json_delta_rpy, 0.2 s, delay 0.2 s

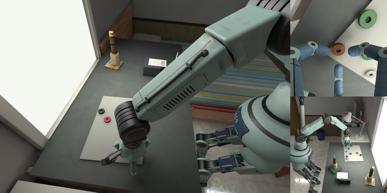R 504 294 41, 0 0 -100, 34 -94 0, 41, tips 0 -29 133, 24 14 133, -25 14 132. Base. Camera 445 460 573, 12 -66 -74, -97 -24 5

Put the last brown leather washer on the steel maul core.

{"arm": {"position": {"x": -1.2, "y": -1.8, "z": -17.4}}}
